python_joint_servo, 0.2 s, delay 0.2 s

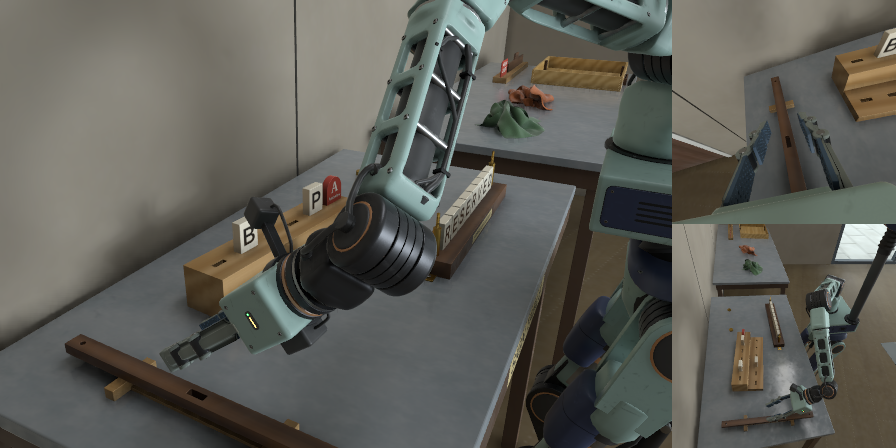R joints -50 69 33 75 -97 71 -53, 458 540 905, 78 -7 -63, -7 -100 1, 50. Torso joints 412. Base. Camera 84 958 1292, 40 -82 -41, -89 -45 1
arm.servo_j([-0.872, 1.196, 0.577, 1.307, -1.686, 1.245, -0.919])
arm.gripper.move(0.050)
torso.move(0.412)
base.move(0.000, 0.000, 0.000)

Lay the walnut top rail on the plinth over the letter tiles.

arm.servo_j([-0.883, 1.272, 0.567, 1.256, -1.739, 1.217, -0.897])
